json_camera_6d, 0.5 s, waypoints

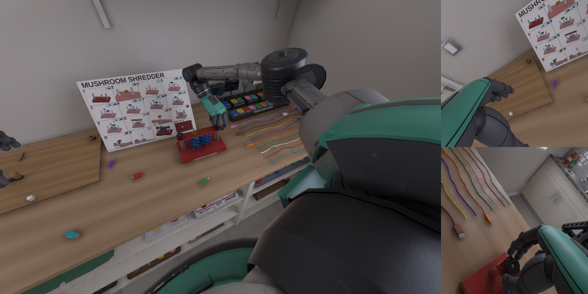R -13 -100 647, -3 67 74, 80 46 -38, 30, tips 15 24 124, 24 69 126, 6 70 125, -10 40 66, -22 39 59. L -440 28 301, -2 68 74, 60 60 -53, 96, tips 15 12 123, 21 -106 124, 4 -106 125, -13 -107 122, -28 -104 102. Base. Head -37 46. Camera 529, 2 -68 -74
{"right": {"position": [-0.013, -0.100, 0.647], "rotation": [0.598, -0.579, 0.555, 0.801, 0.460, -0.382], "gripper": 0.030, "thumb": [0.015, 0.024, 0.124], "index": [0.024, 0.069, 0.126], "middle": [0.006, 0.070, 0.125], "ring": [-0.010, 0.040, 0.066], "little": [-0.022, 0.039, 0.059]}, "left": {"position": [-0.440, 0.028, 0.301], "rotation": [0.798, -0.433, 0.419, 0.603, 0.596, -0.531], "gripper": 0.096, "thumb": [0.015, 0.012, 0.123], "index": [0.021, -0.106, 0.124], "middle": [0.004, -0.106, 0.125], "ring": [-0.013, -0.107, 0.122], "little": [-0.028, -0.104, 0.102]}, "base": [0.000, 0.000, 0.000], "head": [-0.647, 0.802]}

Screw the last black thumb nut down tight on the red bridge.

{"right": {"position": [-0.015, -0.099, 0.647], "rotation": [0.598, -0.574, 0.560, 0.801, 0.457, -0.387], "gripper": 0.007, "thumb": [0.016, 0.036, 0.122], "index": [0.023, 0.058, 0.124], "middle": [0.006, 0.060, 0.123], "ring": [-0.010, 0.040, 0.065], "little": [-0.021, 0.039, 0.060]}, "left": {"position": [-0.440, 0.028, 0.301], "rotation": [0.798, -0.433, 0.419, 0.603, 0.596, -0.531], "gripper": 0.096, "thumb": [0.015, 0.012, 0.123], "index": [0.021, -0.106, 0.124], "middle": [0.004, -0.106, 0.125], "ring": [-0.013, -0.107, 0.122], "little": [-0.028, -0.104, 0.102]}, "base": [0.000, 0.000, 0.000], "head": [-0.649, 0.800]}
